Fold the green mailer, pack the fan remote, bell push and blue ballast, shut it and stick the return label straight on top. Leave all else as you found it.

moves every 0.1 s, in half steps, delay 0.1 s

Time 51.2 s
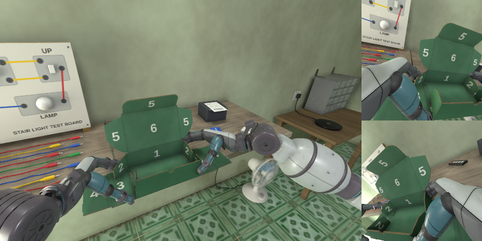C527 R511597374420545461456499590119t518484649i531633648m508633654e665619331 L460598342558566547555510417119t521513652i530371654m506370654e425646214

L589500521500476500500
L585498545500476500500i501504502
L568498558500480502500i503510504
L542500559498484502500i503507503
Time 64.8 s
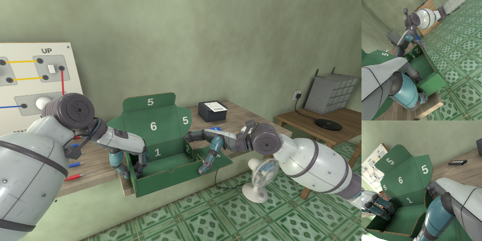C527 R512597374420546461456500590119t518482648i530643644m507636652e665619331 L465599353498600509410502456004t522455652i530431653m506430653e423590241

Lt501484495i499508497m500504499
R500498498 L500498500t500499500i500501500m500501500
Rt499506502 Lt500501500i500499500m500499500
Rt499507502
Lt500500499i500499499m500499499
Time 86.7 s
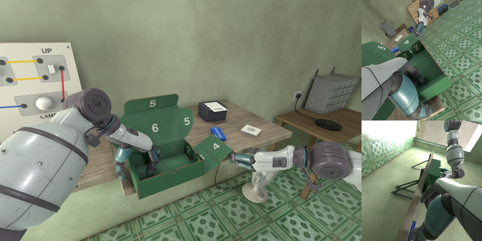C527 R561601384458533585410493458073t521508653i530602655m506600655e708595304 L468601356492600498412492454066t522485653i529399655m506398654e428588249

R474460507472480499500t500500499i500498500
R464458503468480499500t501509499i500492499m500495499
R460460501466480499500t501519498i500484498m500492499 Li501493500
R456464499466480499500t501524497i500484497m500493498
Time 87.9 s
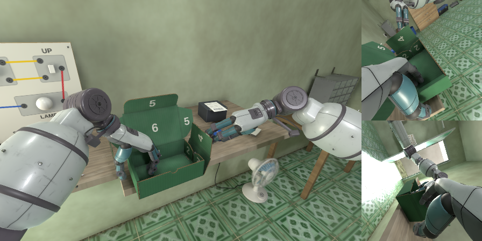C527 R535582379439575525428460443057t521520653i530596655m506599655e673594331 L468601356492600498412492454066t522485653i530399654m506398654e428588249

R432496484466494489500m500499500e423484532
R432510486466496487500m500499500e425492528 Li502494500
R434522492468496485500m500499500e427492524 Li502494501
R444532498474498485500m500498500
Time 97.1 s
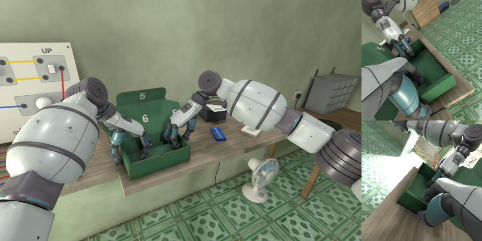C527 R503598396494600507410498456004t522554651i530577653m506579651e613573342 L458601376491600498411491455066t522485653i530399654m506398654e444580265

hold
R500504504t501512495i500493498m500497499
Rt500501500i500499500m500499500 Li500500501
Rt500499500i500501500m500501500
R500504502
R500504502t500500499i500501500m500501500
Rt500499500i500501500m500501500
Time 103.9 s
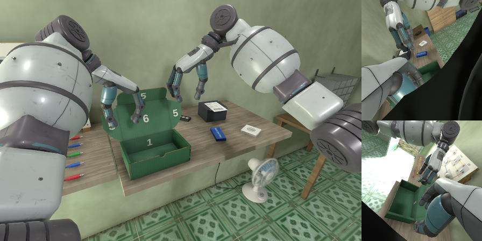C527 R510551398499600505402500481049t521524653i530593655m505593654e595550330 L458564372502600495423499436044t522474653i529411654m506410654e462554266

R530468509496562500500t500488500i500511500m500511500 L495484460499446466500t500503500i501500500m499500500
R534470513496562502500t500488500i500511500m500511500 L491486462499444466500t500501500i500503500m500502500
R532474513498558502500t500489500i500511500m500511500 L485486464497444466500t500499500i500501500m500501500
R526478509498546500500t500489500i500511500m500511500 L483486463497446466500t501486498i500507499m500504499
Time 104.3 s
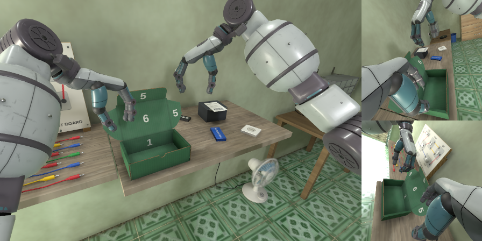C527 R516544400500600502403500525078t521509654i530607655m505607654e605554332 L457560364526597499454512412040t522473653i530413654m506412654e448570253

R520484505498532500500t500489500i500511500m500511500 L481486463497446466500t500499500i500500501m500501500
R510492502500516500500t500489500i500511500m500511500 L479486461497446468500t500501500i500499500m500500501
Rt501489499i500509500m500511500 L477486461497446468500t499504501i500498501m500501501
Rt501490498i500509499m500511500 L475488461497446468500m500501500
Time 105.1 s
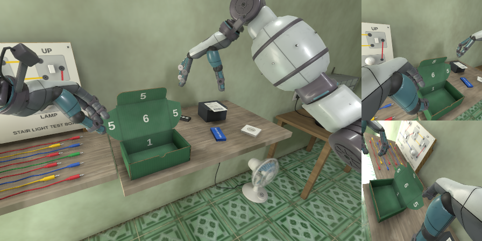C527 R519541401501600501410500543119t521484650i530628654m505633653e610555333 L448553348557577530535511407034t521469653i530415655m506415654e437595229

L467492455495448470500
L467494453497448470500
L471496455497454474500e491524460
L477498465497464480500e491514470
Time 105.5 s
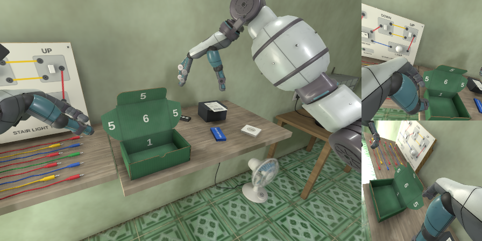C527 R519541401501600501410500543119t521483650i530630653m505634653e610555333 L442551340557565550568497427034t521469653i530415655m506415654e435603219

L487498480498478486500
L494500492498490494500
hold
hold
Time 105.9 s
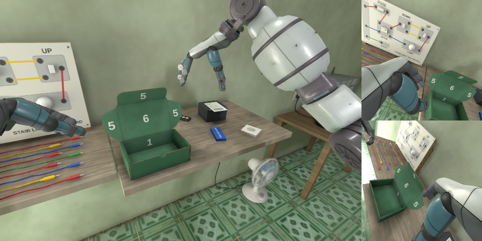C527 R519541401501600501410500543119t521483650i530630653m505634653e610555333 L439550336555561558577490437034t521469653i530415655m506415654e434605215

hold
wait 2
R500498498
hold
hold
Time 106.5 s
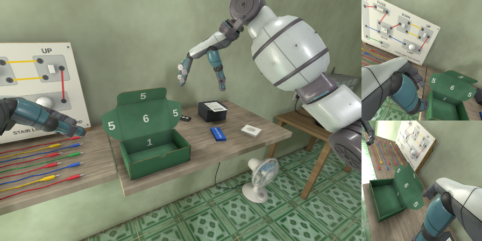C527 R519541401501600501410500543119t521483650i530630653m505634653e610555333 L439551336555561557577490437034t521469653i530415655m506415654e433605215

hold
hold
B507499500
B521496500
B537493500
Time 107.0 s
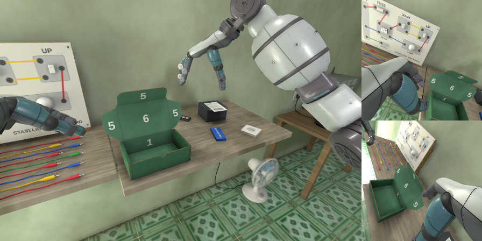C527 R519540402501600502410500543119t522482650i530630653m505634653e610555333 L439550337554561558577491437034t521469653i530415655m506415654e433605216

B550490501
B557489501
R498504504 B559488501
B554489500
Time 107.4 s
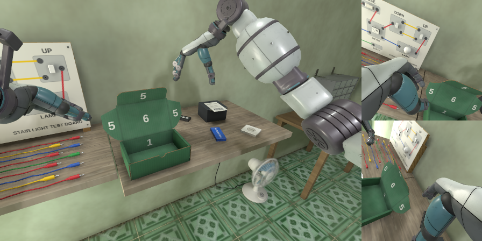C527 R513542423501600501410500543119t522482650i530630653m505634653e604555351 L432551358554561557577490437034t521469653i530415655m506415654e428605234

B544491500
B531494500
B515497500
hold
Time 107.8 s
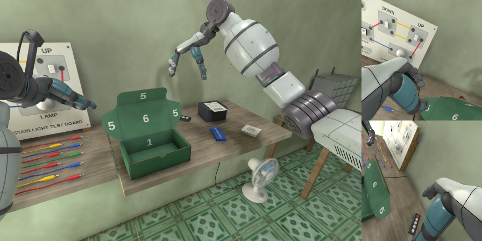C527 R508542440501600501410500543119t522482650i530630653m505634653e599555370 L428551375555561557577490437034t521469653i530415655m506415654e423605253

hold
hold
hold
hold
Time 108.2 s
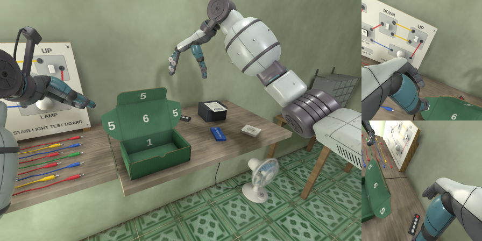C527 R509540438501600502410500543119t522482650i530630653m505634653e599555371 L428550373554561558577491437034t521469653i530415655m506415654e423605253

hold
hold
hold
hold
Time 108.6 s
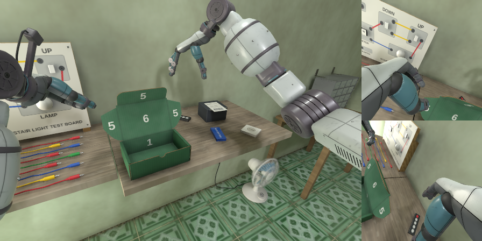C527 R508541439501600501410500543119t522482650i530630653m505634653e599555371 L428550374554561557577490437034t521469653i530415655m506415654e423605253

hold
R498518510
R495536518
R491566532
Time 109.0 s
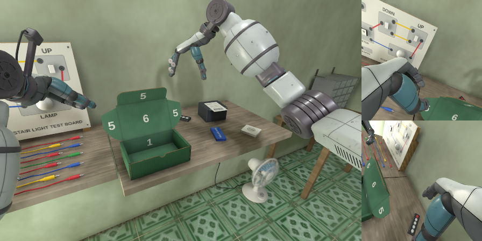C527 R508543440501600501410500543119t522482650i530630653m505634653e599556371 L428550374554561557577491437034t521469653i530415655m506415654e423605253

R489586544
R486602550
R486602550
R486600550
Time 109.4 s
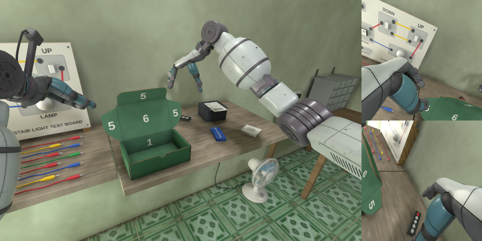C527 R506561449501600501410500543119t522482650i530630653m505634653e597562370 L428551374554561557577490437034t521469653i530415655m506415654e423605253

R486598550
R486598550
R487596548
R491576540
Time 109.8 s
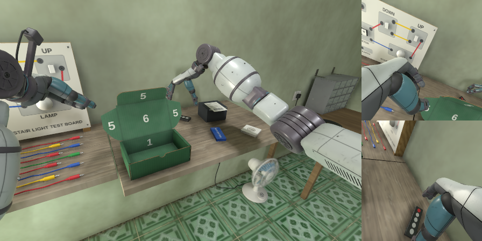C527 R503582459501600501410501543119t522482650i530630653m505634653e593568369 L428550374554561557577491437034t521469653i530415655m506415654e423605253

R493552526
R496524512
R500508504
hold
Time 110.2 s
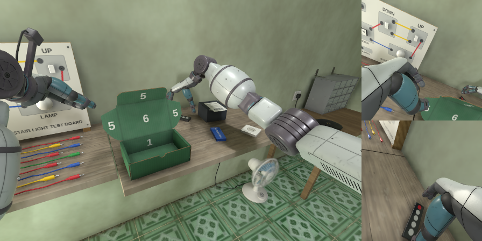C527 R502591464501600501410500543119t522482650i530630653m505634653e589569368 L428551374554561557577490437034t521469653i530415655m506415654e423605253

hold
R500508500500502500500
R500516498500504500500
R500528498500504500500e512516500
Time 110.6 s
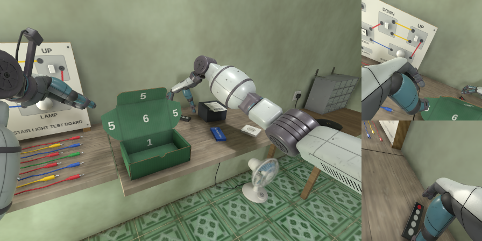C527 R502592464501600501410500544119t522482650i530630653m505634653e589570368 L428550374554561557577490437034t521469653i530415655m506415654e423605253

R500536498500504500500
R500540498
R498540498
R500530500
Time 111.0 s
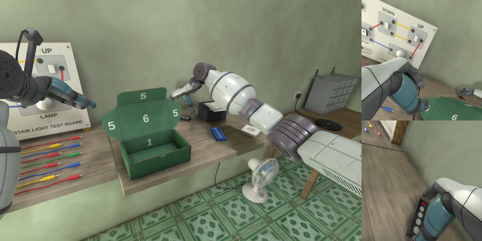C527 R502600464501600501411500546119t522482650i530630653m505634653e591574368 L428550374554561557577490437034t521469653i530415655m506415654e423605253

R500520500
R500510500
hold
R500502500
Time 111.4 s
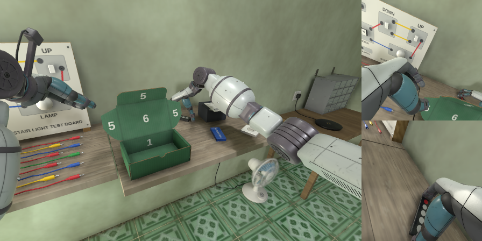C527 R502603464501600501411500546119t522482650i530630653m505634653e591577367 L428550374554561557577490437034t521469653i530415655m506415654e423605253

Rm501500500
hold
hold
R500502500
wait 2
Rt500503502i500495501m500496502
Rt500505502i500493501m500495502
Ri500495501m500495502
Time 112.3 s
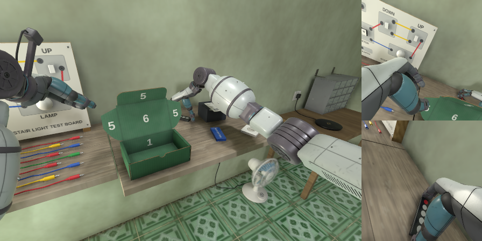C527 R502603464500600502411500546119t521483651i530625655m506634653e592577367 L428550374554561557577490437034t521469653i530415655m506415654e423605253

Rt500505502i500501499m500494501
Rt500499500i500507498
Rm500495500
Rm500495500
Rm500494501
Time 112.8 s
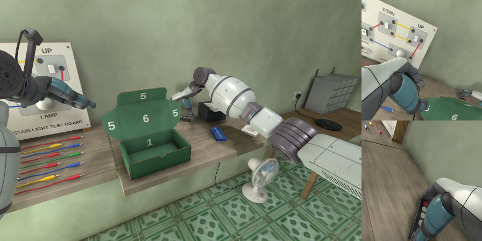C527 R502603464500600502411499546119t521485651i529624655m506629654e592577367 L428550374554561557577491437034t521469653i530415655m506415654e423605253

Rm500493501
hold
hold
R502506500m500494500
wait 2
Rm500494501
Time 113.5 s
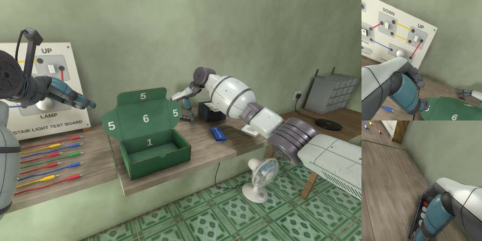C527 R502603464500600502411499546119t521485651i530626655m506623654e592577367 L428550374554561557577491437034t521469653i530415655m506415654e423605253

Rm500493501
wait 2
Rm500494500
hold
Rt500502501m500499501
Rt500511503i500496501m500497501
Rt500521505i500490503m500494501
Rt500526505i500487503m500490500
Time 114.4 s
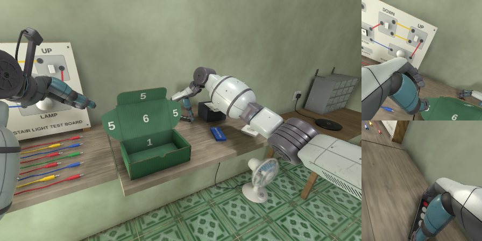C527 R502603464500600502411499546116t521486652i530624655m506620654e592577367 L428550374554561557577491437034t521469653i530415655m506415654e423605253

R500506502t500523505m500489500
Rt500524505i500488502m500486500
hold
Rm500487500
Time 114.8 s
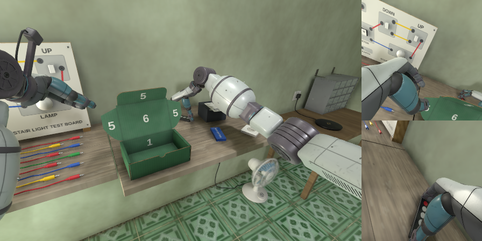C527 R502603464500600502411500546111t522489653i530620656m506620654e592577367 L428550374554561557577491437034t521469653i530415655m506415654e423605253

Ri500490502
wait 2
R500500500
R500492500
R502474498
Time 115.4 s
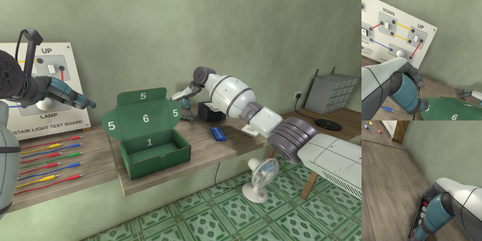C527 R502603464501600501411500546111t522489653i530620656m506620654e591577367 L428550374554561557577491437034t521469653i530415655m506415654e423605253

R504454492500496500500
R513440474502488500500
R525434457502480500500
R544434441502474498500
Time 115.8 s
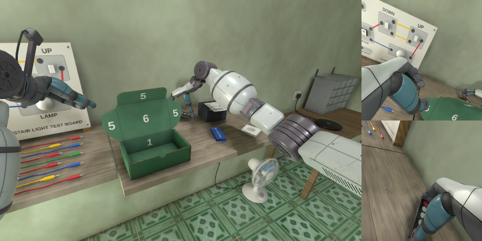C527 R503595461501600502409500542111t522489653i530620656m505620654e593575368 L428550374554561557577490437034t521469653i530415655m506415654e423605253

R556436434502468500500
R564438432502466500500t499523505e572508504
R568438434502466500500
R568436434500468498500
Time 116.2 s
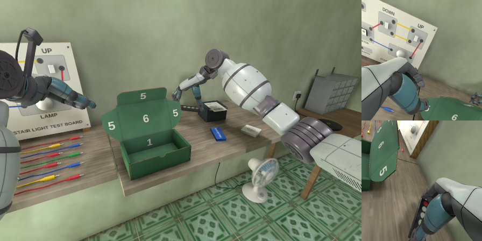C527 R513582449500600506403499523111t522489652i530620656m505620654e606577369 L428551374555561557577490437034t521469653i530415655m506415654e423605253

R564438432500468498500
R552442424500466500500
R539450415500464500500
R513462408500464498500
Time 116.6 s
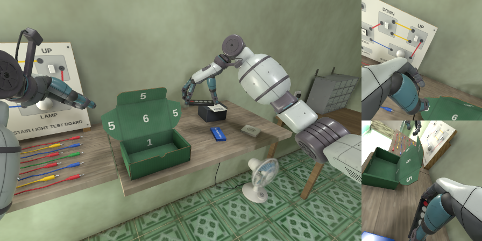C527 R526569434499600508400499500111t522489653i530620656m505620654e617578369 L428550374555561557577490437034t521469653i530415655m506415654e423605253

R485476405500466498500
R453494409500470498500
R433508416500474500500e464514497
R418520425500478500500t498523504m501487500
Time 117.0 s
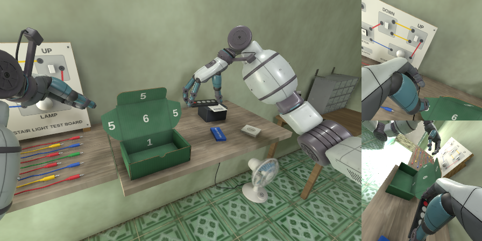C527 R524563416497599510403500476111t522489653i530620656m505620654e618580368 L428550374554561557577490437034t521469653i530415655m506415654e423605253

R414526435500482500500
R408532443500486500500
R406534447500488500500
R405534451500488500500
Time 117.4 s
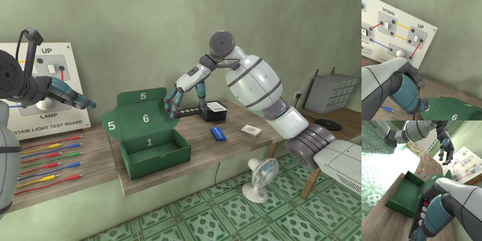C527 R506568402496599511407500464111t521489653i530620657m506620654e607583367 L428550374554561557577490437034t521469653i530415655m506415654e423605253

R405534453500488500500
R407534459502490502500
R413536463502492502500
R435538472
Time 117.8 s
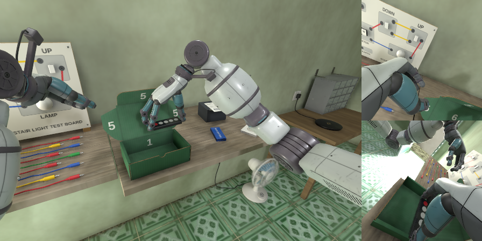C527 R487576392496599511410501456111t521489653i530620657m506620654e593586365 L428551374554561557577490437034t521469653i530415655m506415654e423605253

R459544483500496500500
R482556491
R496566498
R502570500
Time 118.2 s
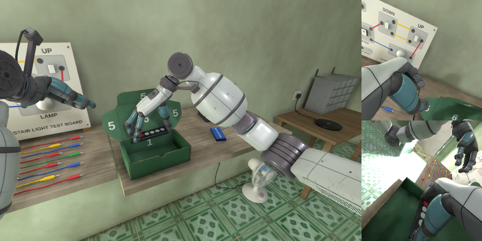C527 R476585388495599511412501453111t521489653i530620657m506620654e587590362 L428550374554561557577490437034t521469653i530415655m506415654e423605253

R502566500
R500554500e518528493
R500542500
R500526500t500523504m500487500
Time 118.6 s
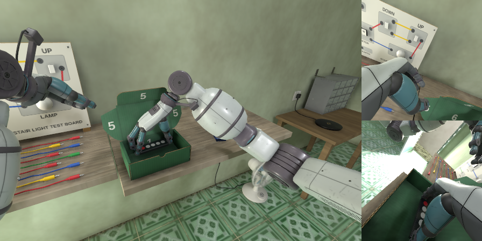C527 R477598388495599511412501453111t521489653i530620657m506620654e590597360 L428551374554561557577490437034t521469653i530415655m506415654e423605253

R500516500
R500508500
hold
hold
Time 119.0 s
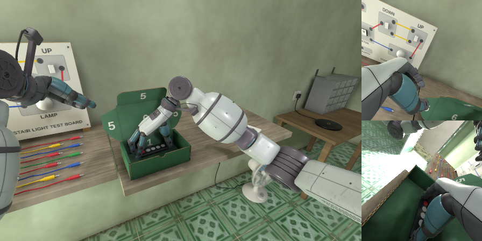C527 R477602388494599511411500453111t521489653i529620656m506619654e591599360 L428550374554561557577491437034t521469653i530415655m506415654e423605253

Rt500517503i500492501m500490500
R500502500t500506501i500497500m500497500
R500496500t500499500i500501500m500501500
R500486502
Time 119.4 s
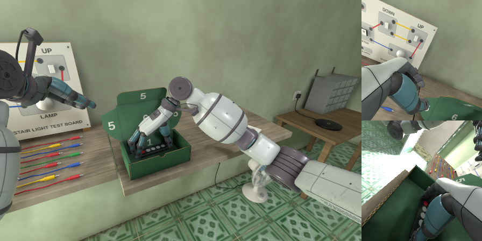C527 R477602388494599510411500453111t521488652i529620656m505620654e591600360 L428550374554561557577491437034t521469653i530415655m506415654e423605253

R500464502i500501500m500501500
R502442500t500499500i500501500m500501500
R508424500500502500500t500497499i500508497m500508500
R518420503500506500500t500499500i500508497m500509500
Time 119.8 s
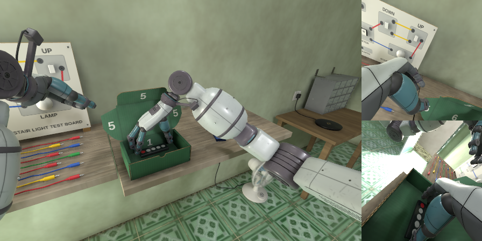C527 R477595388495599511411500453114t521487652i529622656m505621654e590596361 L428551374554561557577490437034t521469653i530415655m506415654e423605253

R544438509500514500500
R571462518498522500500i501506498
R595486527496528500500
R605496531496530500500
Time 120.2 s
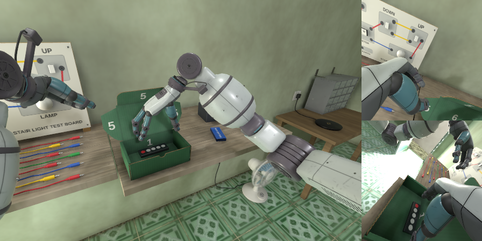C527 R485582390496599511408500462119t521486652i529625655m505630654e595591364 L428551374555561557577490437034t521469653i530415655m506415654e423605253

R607502535498532500500
R607504535496532500500
R605506537496532500500e598510493
R605506541496532500500
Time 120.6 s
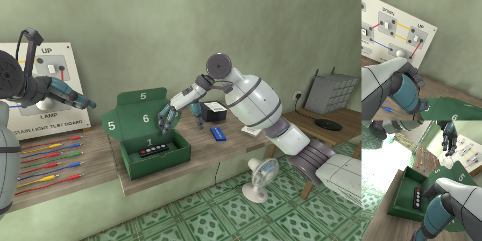C527 R507582397497600509401499484119t521486652i530626655m505630654e615596364 L428550374554561557577490437034t521469653i530415655m506415654e423605253

R603508543498532500500
R603510543498532500500
R603512541496532498500
R603512543496532498500
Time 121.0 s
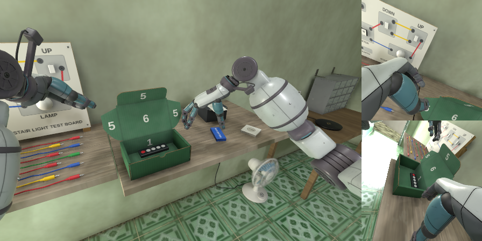C527 R529584405499600508400498507119t521486652i530626655m505630654e634597361 L428550374554561557577490437034t521469653i530415655m506415654e423605253

R603512543496532500500
R603514543498530500500
R601514545498530500500
R601516547498532500500
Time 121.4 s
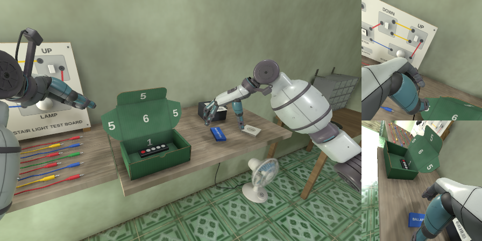C527 R550586414500600505404499529119t521486652i530626655m505630654e651598356 L428551374554561557577490437034t521469653i530415655m506415654e423605253

R601516549496532500500
R599514549498532498500
R595514551498532498500
R591516551498530498500
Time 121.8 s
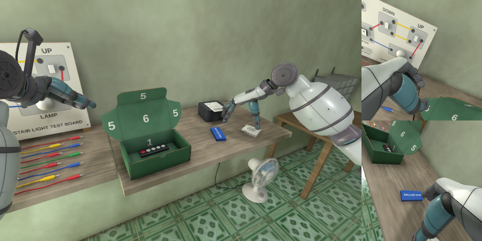C527 R571589424501600503413499550119t521486652i530626655m505630654e665597350 L428550374554561557577490437034t521469653i530415655m506415654e423605253

R571512542498524500500
R547508529500516500500
R524504515
hold
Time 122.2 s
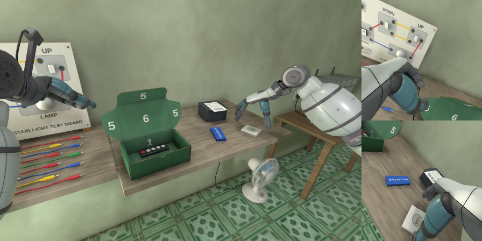C527 R586592432501600501424500565119t521486652i530626655m505630654e672596346 L428550374554561557577490437034t521469653i530415655m506415654e423605253

R500500500
hold
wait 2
Rt500503501i500499500m500496500
R500500498t500506501i500495500m500493500
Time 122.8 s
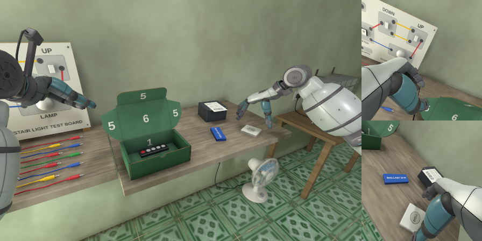C527 R587592433502600501424500565119t521486652i530626655m505630654e673596346 L428551374554561557577490437034t521469653i530415655m506415654e423605253

R500498496498502500500t500509501i500493499m500490500
Rt500510500i500496498m500489500
Rt500506500i500497498m500495500
Rt500505500i500501499m500495500
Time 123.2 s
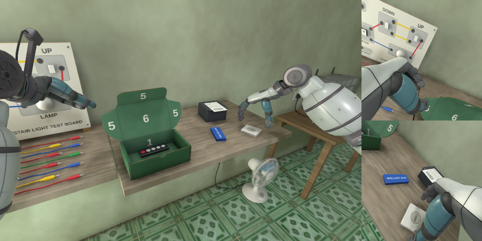C527 R587592432502600500425501566100t521497653i530616655m505618654e673595346 L428550374554561557577490437034t521469653i530415655m506415654e423605253

Rt500502500i500501500m500499500
Rt500505501i500497500m500498500
Rt500502500i500499500
Rt500503500i500499500
Rt500499500i500499500
Rt500499500i500499500
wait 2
R498506500
